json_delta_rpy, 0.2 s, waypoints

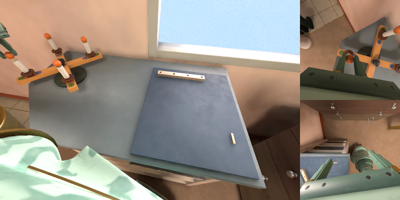R 389 -362 257, 0 0 -100, -84 -54 0, 110. L 262 723 185, 13 30 -94, 93 -38 1, 25. Base. Head 30 52. Camera 171 38 432, 53 31 -79, 50 -87 0

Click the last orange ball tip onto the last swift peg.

{"right": {"position": {"x": 0.2, "y": -0.1, "z": -0.1}}, "left": {"position": {"x": -1.2, "y": 0.5, "z": -7.4}, "rotation": {"roll": -0.4, "pitch": -1.3, "yaw": 0.0}, "grip": 0.12}, "base": {"forward": 0.0, "left": 0.1, "turn_left": 0.0}}
